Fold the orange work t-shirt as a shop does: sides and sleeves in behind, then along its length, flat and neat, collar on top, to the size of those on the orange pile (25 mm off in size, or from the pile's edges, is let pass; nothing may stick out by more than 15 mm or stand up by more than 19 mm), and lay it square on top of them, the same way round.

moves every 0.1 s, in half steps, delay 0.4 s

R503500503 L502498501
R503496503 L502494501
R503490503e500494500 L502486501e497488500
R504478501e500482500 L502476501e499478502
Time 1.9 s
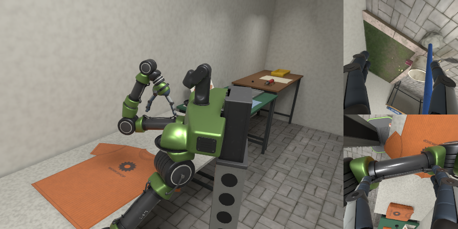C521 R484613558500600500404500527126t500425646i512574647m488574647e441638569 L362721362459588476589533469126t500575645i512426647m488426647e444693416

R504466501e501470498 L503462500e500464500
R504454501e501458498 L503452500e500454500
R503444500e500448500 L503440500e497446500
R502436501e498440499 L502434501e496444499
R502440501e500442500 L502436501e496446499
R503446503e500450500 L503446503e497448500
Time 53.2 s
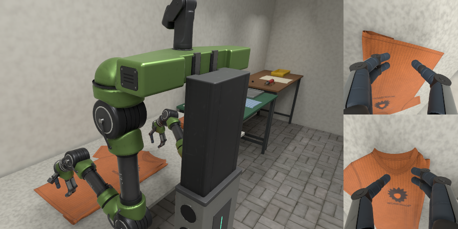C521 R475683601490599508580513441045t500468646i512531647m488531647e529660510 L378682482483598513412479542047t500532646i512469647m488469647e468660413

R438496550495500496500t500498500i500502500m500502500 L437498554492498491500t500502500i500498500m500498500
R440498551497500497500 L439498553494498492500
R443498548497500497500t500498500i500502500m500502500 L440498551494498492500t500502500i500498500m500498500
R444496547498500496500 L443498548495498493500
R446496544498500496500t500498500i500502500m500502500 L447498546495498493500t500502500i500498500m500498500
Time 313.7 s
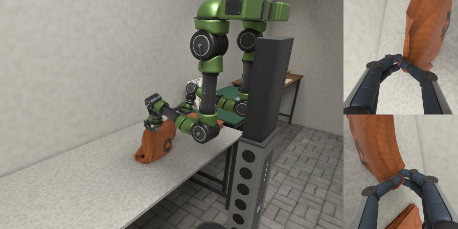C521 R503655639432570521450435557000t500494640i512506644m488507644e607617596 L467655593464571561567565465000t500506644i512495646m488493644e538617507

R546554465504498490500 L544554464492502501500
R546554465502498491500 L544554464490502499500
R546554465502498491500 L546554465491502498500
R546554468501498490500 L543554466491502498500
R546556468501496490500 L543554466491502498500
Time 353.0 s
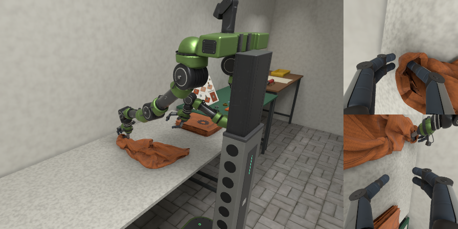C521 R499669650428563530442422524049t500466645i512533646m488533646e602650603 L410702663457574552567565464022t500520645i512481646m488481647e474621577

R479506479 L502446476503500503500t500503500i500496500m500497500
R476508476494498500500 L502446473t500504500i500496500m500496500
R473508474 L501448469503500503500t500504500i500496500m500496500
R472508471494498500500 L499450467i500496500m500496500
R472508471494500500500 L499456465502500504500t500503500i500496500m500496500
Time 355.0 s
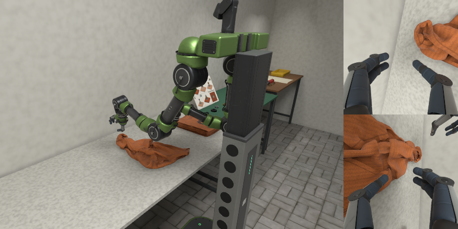C521 R477678630427565521443426535052t500465645i512534646m488534646e590652610 L405672634453569555564570467051t500535646i512467646m488467647e484640554

R474512475494500500500 L476490439500500503500
R476512476494500500500 L476492442i500498500m500498500
R477510478494500500500 L477494444500500503500t500501500
R479510479496502499500 L478496446502500501500t500501500i500498500m500498500
R481510479496502499500 L479496448502500501500i500499500
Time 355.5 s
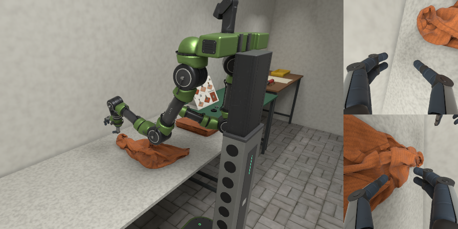C521 R470681624428566520444427540054t500464645i512535646m488535646e584652611 L399669620452568556563571468056t500537646i512464646m488464647e484642547

R483508483 L480498453t500501500
R489504488497500500500 L488498468
R495502493 L495498485
hold
hold
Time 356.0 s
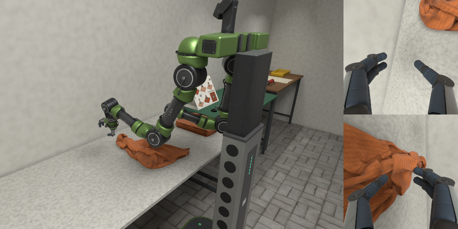C521 R466683620428567518444429543054t500464645i512535646m488535646e580652611 L394668609451567557562572469059t500538646i512462646m488462647e483643543

hold
hold
R503498500
hold
R504498501
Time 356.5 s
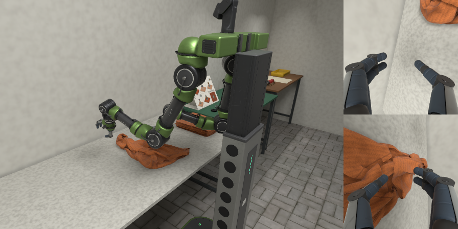C521 R464684618428567517444429543054t500464645i512535646m488535646e579652611 L392668605451566557562572469060t500539645i512462646m488462647e483643542

hold
hold
R503498500
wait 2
R495502503
R489508506500502500500
R484512510
R482514511503502500500
R482516511503502500500
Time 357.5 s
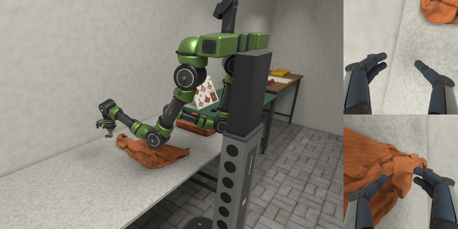C521 R464684618428567517444429543054t500464645i512535646m488535646e579652611 L392668605451566556562572469060t500539645i512462646m488462647e483643542

R484518510
R484518510501504498500
R484520510
R484520510503504497500
R487524509
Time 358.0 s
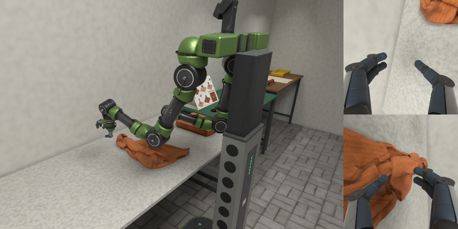C521 R461686620428567519445429543054t500464645i512535646m488535646e576651612 L392668605451566556562572469060t500539645i512462646m488462647e483643542

R488526508504504498500
R489528506
R490532505504504498500
R492536506
R492534506503504497500
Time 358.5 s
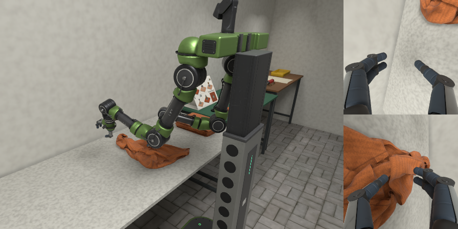C521 R457691622430568521444429544054t500464645i512535646m488535646e572651612 L392668605451566556562572469060t500539645i512462646m488462647e483643542

R492530506503504497500
R488518508
R484508513503502500500
R477502517
R473500522
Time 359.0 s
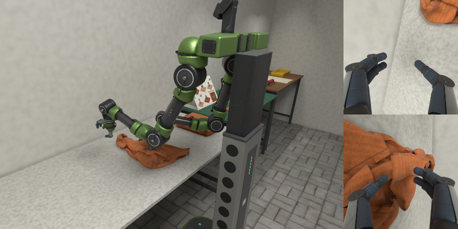C521 R454698624431568524445429544054t500464645i512535646m488535646e569650612 L392668605451566556562572469060t500539645i512462646m488462647e483643542

R470496522502500501500
R472496523
R477494517500500503500
R484494513
R489486501
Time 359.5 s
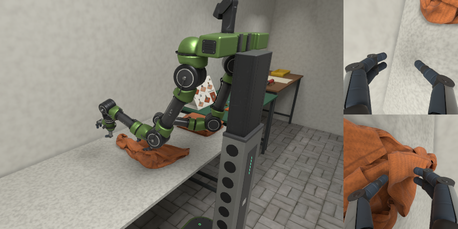C521 R450701627432569527445429543054t500464645i512535646m488535646e565649613 L392668605451566556562572469060t500539645i512462646m488462647e483643542

R488478495
R488472490
R488472487
R489476485
R487480484
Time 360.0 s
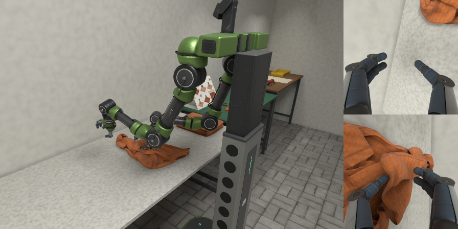C521 R445700630432568527445428543054t500464645i512535646m488535646e560648614 L392668605451566556562572469060t500539645i512462646m488462647e483643542

R485486484
R485490484
R492494488
R498496493
hold
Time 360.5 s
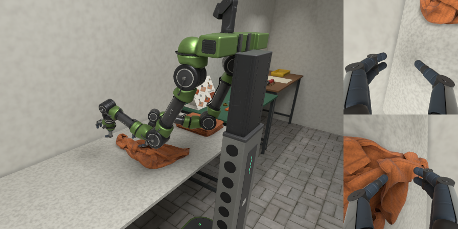C521 R442694627432568527446428543054t500464645i512535646m488535646e557647613 L392668605451566556562572469060t500539645i512462646m488462647e483643542

hold
hold
R503498497497502495500
R501498493495502488500
R501500490493502483500
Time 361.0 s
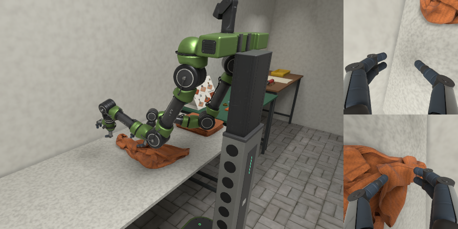C521 R440693625432568527446428543054t500464645i512535646m488535646e555647613 L392668605451566557562572469060t500539645i512462646m488462647e483643542

R499500489490502481500
R501504490489504480500
R499504492487504478500
R498508490487504475500
R497508492487502475500t500501500i500499500
R495510493487502475500i500499500
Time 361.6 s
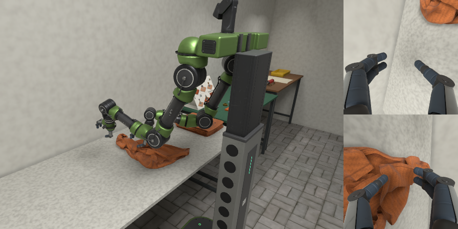C521 R440694624438574525440434546054t500464645i512535646m488535646e551645613 L392668605451566556562572469060t500539645i512462646m488462647e483643542

R497512495487502475500
R495518496488504477500t500504500i500497500m500497500
R494524498490504475500t500501500i500499500m500499500
R494530500491504477500t500504500i500497500m500497500
R493534502491502477500t500501500i500499500m500500501
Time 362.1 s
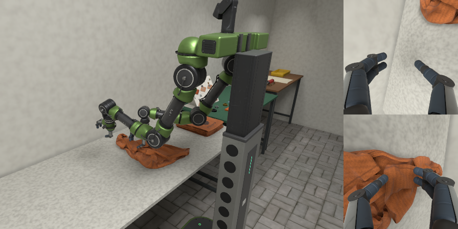C521 R439696622452586519432450553054t500464645i512535646m488535646e541640614 L392668605451566556562572469060t500539645i512462646m488462647e483643542

R493534502491502479500t500499500i500500501m500499500
R493532502492502482500i500501500
R497522500495502488500t500499500
hold
hold
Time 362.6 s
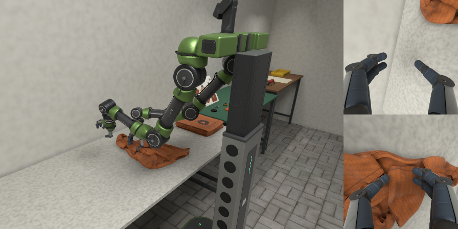C521 R438702621468594513426467558048t500467645i512532646m488533646e528632616 L392668605451566556562572469060t500539645i512462646m488462647e483643542

Rt500503500i500497500m500497500 L504496501
Rt500509498i500493499m500493499
Rt500519495i500485497m500485497
Rt500523492i500481495m500481495
Rt500516496i500486497m500486497
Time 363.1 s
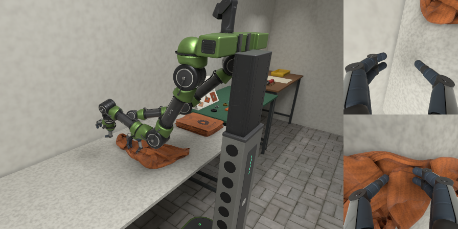C521 R437707621477597510424476560050t500466645i512533647m488533646e520624618 L392668605451566557562572469060t500539645i512462646m488462647e483643541

Rt500505500i500493499m500494499
Rt500498503i500499501m500499501
R504498501t500494503i500503502m500503502
Rt500490504i500507503m500507503
Rt500488504i500510503m500510503
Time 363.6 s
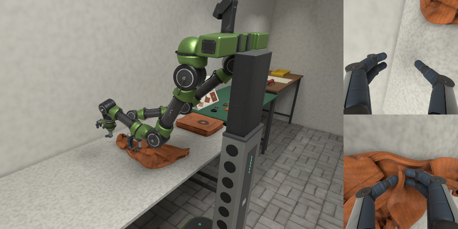C521 R437707621477597510424475560009t500489639i512515643m488515643e520624618 L392668605451566557562572469060t500539645i512462646m488462647e483643542

hold
hold
Rt500500501i500500501m500500501
Rt500505499i500496499m500496499
Rt500511497i500491498m500491498
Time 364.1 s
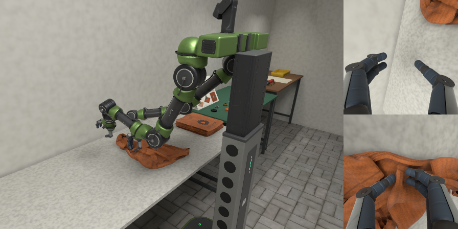C521 R437707621477597510424475560026t500478645i512521646m488521646e520625618 L392668605451566557562572469060t500539645i512462646m488462647e483643542

Rt500513495i500489497m500489497
Rt500511496i500491497m500491497
Rt500509497i500492498m500492498
Rt500507498i500493498m500493498
Rt500508497i500492498m500492498
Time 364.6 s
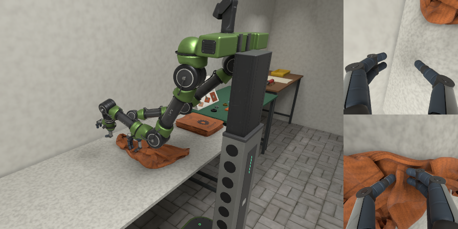C521 R437707621477597510424475560018t500483644i512518646m488518645e520625618 L392668605451566557562572469060t500539645i512462646m488462647e483643542

Rt500509496i500491497m500491497
Rt500512495i500490496m500489496
Rt500515493i500487495m500486495
Rt500520489i500483492m500482492
Rt500520488i500482492m500481491
Rt500521487i500481491m500480490
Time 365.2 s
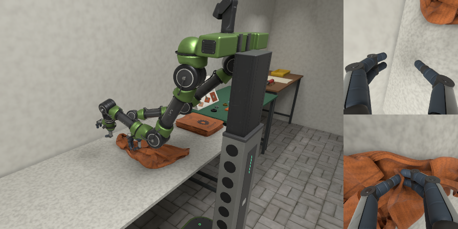C521 R437707621477597510424475560000t500494640i512508643m488509644e520625618 L392668605451566557562572469060t500539645i512462646m488462647e483643542

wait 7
R506478505503500505500 Lt500499500m500501500
R508458509508500509500 L506500500t500495500i500503500m500504500
R513442516509500513500 L507500498503502500500t500498500i500502500m500502500
R514438520511500515500 L510498498t500495500i500505500m500504500
R516436524513500516500 L510498498t500501500i500500501m500499500
R517436526514500517500 L510500501500502500500i500499500m500499500
R518438528514500517500 L510502501501502498500m500499500
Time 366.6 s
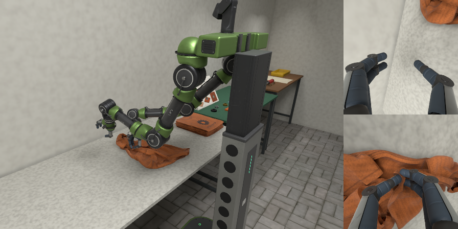C521 R437703622474596512425472559000t500495640i512506644m488508644e523627617 L392668605451566557562572469056t500536646i512463646m488464647e483643542

R521442531514500517500 L510500501501504498500
R521442537514500517500 L513500500
R524444542513502516500 L514500502501504498500
R526442549512502513500 L516500503500504500500
R529442552512502513500 L516500503500506500500
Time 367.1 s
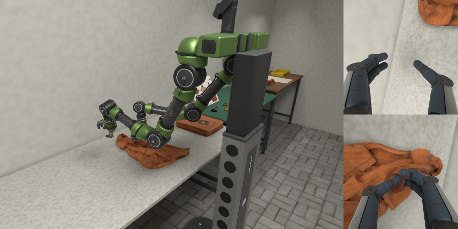C521 R440690628462590521429458556000t500495640i512506644m488508644e534636616 L394668605452566558562572469055t500537646i512464647m488464647e484643541

R531442559512502513500 L517500504500506500500
R533444563514502515500 L517502504501506498500
R536448568514502515500 L519502509
R536450571514502515500 L520502507501504498500
R539454574514502515500 L522502508500506500500
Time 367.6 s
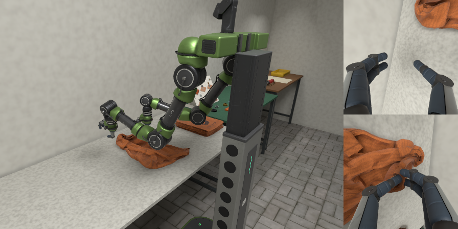C521 R445677637453583529435445552000t500495640i512506644m488508644e542641617 L396669605455566560561572467056t500537646i512464646m488464647e485644540

R540458577514500515500 L523502510500506500500
R540468577514502515500 L525504511500506500500
R540476577512502513500 L526504509501506498500
R538486575511502509500 L528504508501506498500
R537492574508502507500 L529504509501506498500
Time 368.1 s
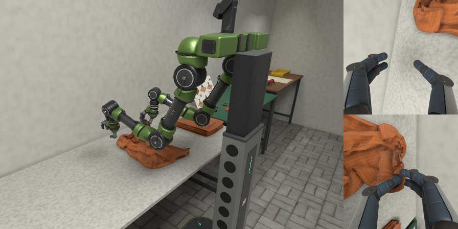C521 R452666654444574538442433546000t500495640i512506644m488508644e551645620 L401669607458566562560572465056t500537646i512464646m488464647e487645540

R537496574 L531504511500506500500
R537498574504502501500 L535508512500506500500
R534498574 L538510511498506499500
R534500574 L539510513498506499500
R534498574 L539510513500506500500
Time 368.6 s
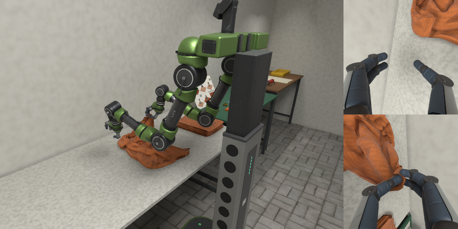C521 R459663669440568543447426542000t500495640i512506643m488508644e557646622 L406671609461566564560571463056t500537646i512464646m488464647e489646540

R532498573501502498500 L542512513500506500500
R534498571 L544514514500506500500
R532498570 L544514514498506499500
R531500569503502500500 L544514514498506499500
R529498567 L545514512
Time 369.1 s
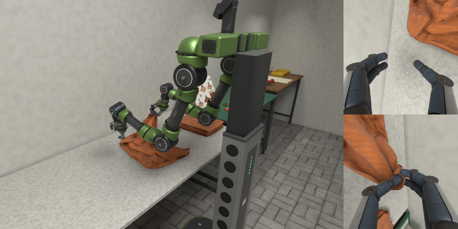C521 R466663685440567544447426541000t500495640i512506644m488508644e559647626 L413673612464566565558571460056t500537646i512464646m488464647e493647539

R529498565 L545514512501504498500
R530498563501502498500 L545514512501504498500
R527498560 L542514513500506500500
R524498555 L538512511
R517498538 L528508508498504499500
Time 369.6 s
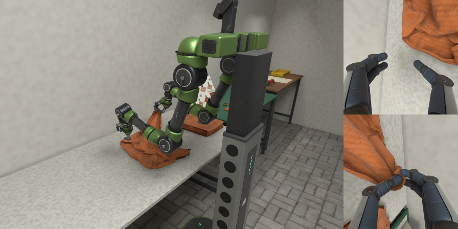C521 R472663700441567545448425541000t500495640i512506644m488508644e559646631 L422676615467567566557570458056t500537646i512464646m488464647e498649537

hold
L506500500
hold
hold
hold
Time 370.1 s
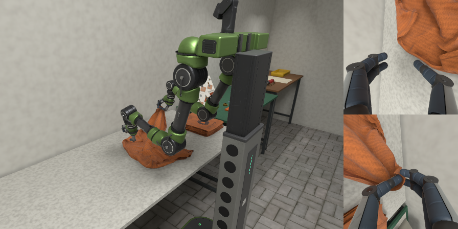C521 R477663711441567546447426541000t500495640i512506644m488508644e558644637 L430679618469568567556570456056t500537646i512464646m488464647e503650536

hold
hold
R503500497
hold
hold
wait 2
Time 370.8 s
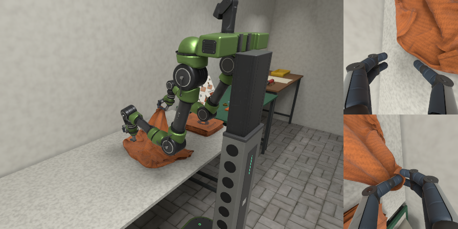C521 R477663711442567546447426541000t500495640i512506644m488508644e559644637 L430679618470568567556569455056t500537646i512464646m488464647e503650536

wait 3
L508502512498500499500
L513506525497498497500
L520512538495498496500
L523514547494498495500
R501498498 L526516552492498493500
L528516556491498492500
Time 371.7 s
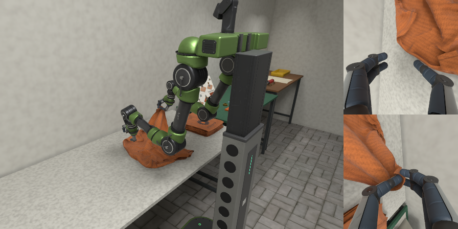C521 R477663711442567546447426541000t500495640i512506644m488508644e559644637 L430679619470568567557569455056t500537646i512464646m488464647e503650536

L530518557491498492500
L531518559491498492500
L531518559491498492500
R501498498 L530518560491500492500
L530518560491500492500
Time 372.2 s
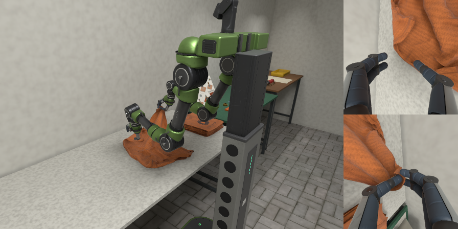C521 R477663711442567546447426541000t500495640i512506644m488508644e559644637 L435683629472573562560564453056t500537646i512464646m488464647e500648541

L530518560491498492500
L528516556491498492500
L528516550492498493500
L525514545494500495500
L520512538494498495500
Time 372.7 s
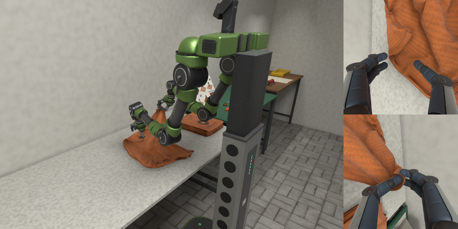C521 R477663711442567546447426541000t500495640i512506644m488508644e559644637 L441687642476579557564557449056t500537646i512464646m488464647e497645550

L513506525
hold
hold
L501498498
hold
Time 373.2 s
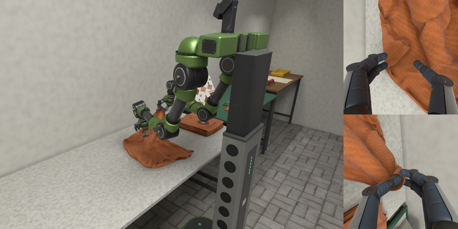C521 R477663711442567546447426541000t500495640i512506644m488508644e559644637 L446691652478583552568551447056t500537646i512464646m488464647e494641560

hold
hold
hold
L500500497
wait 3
B502500500
B509500500
B520500500
B526500500
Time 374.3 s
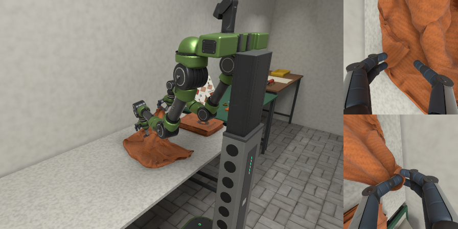C521 R477663711442567546447426541000t500495640i512506644m488508644e559644637 L447691653479583551568550447056t500537646i512464646m488464647e494640561

B522500500
hold
hold
hold
hold
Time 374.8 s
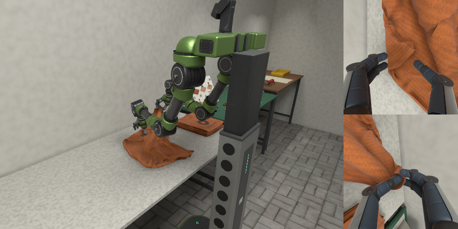C521 R472663715441567546448426541000t500495640i512506644m488508644e553644641 L442691657478583552568551447056t500537646i512464646m488464647e488640566

hold
hold
hold
hold
hold
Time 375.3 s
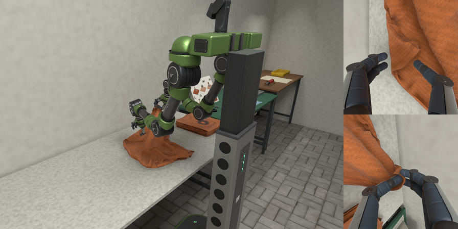C521 R471662716441567546448425541000t500495640i512506644m488508644e552644642 L441690658478583552568551447056t500537646i512464646m488464647e487640567

hold
hold
hold
L498500499
hold
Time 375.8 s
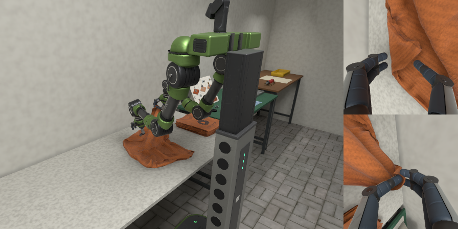C521 R469663717442567546447426541000t500495640i512506644m488508644e551644643 L439692659479583551568550447056t500537646i512464646m488464647e487640567

hold
L503498497
hold
hold
hold
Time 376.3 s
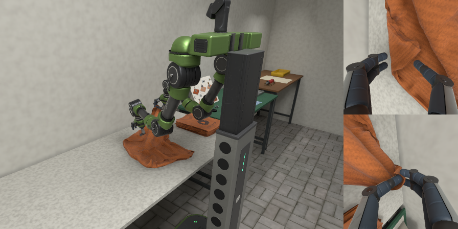C521 R469663717442567546447426541000t500495640i512506644m488508644e551644643 L439691659479583551568550447056t500537646i512464646m488464647e487640567

L502498501496504502500
L505498504490510502500i500501500
L508500507486514504500
L509504508483516504500t500499500m500501500
L508508509482516506500
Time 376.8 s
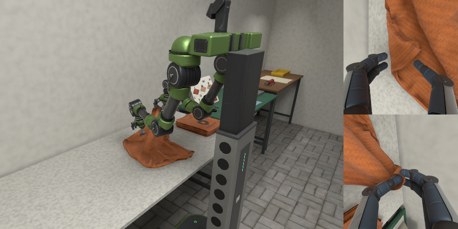C521 R470663717442567546447426541000t500495640i512506644m488508644e551644642 L440691659479583551568550447056t500537646i512464646m488464647e487640567

L508510509482518506500
L508512509479518506500
L509514508479518506500
L508516509479520506500i500501500
L509520508479520506500t500499500
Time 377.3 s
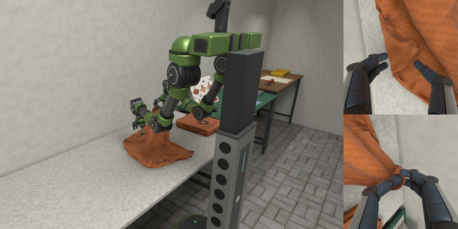C521 R470663717442567546447426541000t500495640i512506644m488508644e551644643 L441693661481588543559545434054t500536646i512464647m488465647e485636574

L508522509479520506500m500501500
L508522509479520506500
L509524508481520507500i500501500
L508526507483520507500t500499500
L509528505485520505500t500496499i500503499m500503499
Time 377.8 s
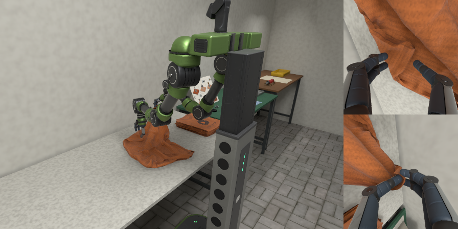C521 R470663717442567546447426541000t500495640i512506644m488508644e551644642 L442697663483593533549537421054t500536646i512465647m488465647e484632581

L506530505488522505500t500499500i500501500m500501500
L505532504490520505500i500501500m500501500
L506530502492518503500
L506520500495512503500
hold
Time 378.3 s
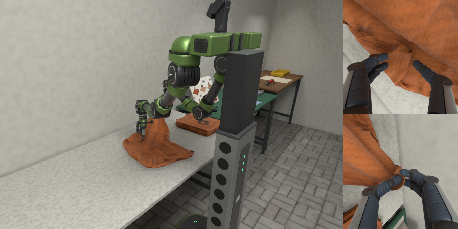C521 R470663717442567546447426541000t500495640i512506644m488508644e551644642 L444703665483596523535528410050t500533645i512467646m488467646e483624590

hold
hold
hold
hold
hold
